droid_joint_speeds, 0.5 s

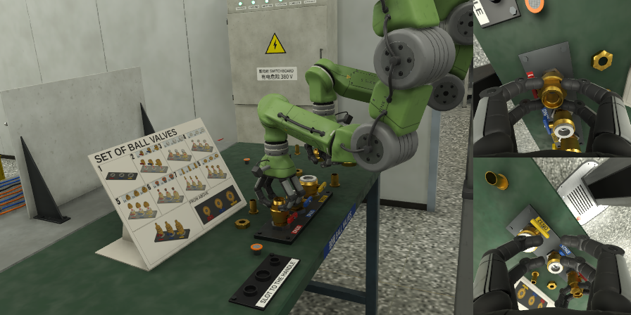R joints -22 -44 47 104 128 137 8, 295 -112 127, -1 0 -100, -78 62 0, 23, tips 19 -20 131, 18 19 131, -18 19 131, -18 -19 130. L joints -23 -21 28 95 134 128 -38, 356 80 66, 0 0 -100, 96 -27 -1, 22, tips 18 19 130, 18 -19 130, -18 -18 130, -18 19 130. Torso joints 844. Base. Camera -83 1045 532, 48 -83 -29, -88 -48 -8

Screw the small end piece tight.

[0.00, 0.00, 0.00, 0.00, 0.00, 0.00, 0.00, 0.81, 0.000, 0.000, 0.000, 0.000, 0.000, 0.000, 0.000, 0.000, 0.000, 0.000, 0.000, 0.000, 0.00, -0.06, 0.12, -0.08, 0.02, -0.04, -1.02, 0.94, 0.000, 0.000, 0.000, 0.000, 0.000, 0.000, 0.000, 0.000, 0.000, 0.000, 0.000, 0.000, 0.000, 0.000, 0.000, 0.000]
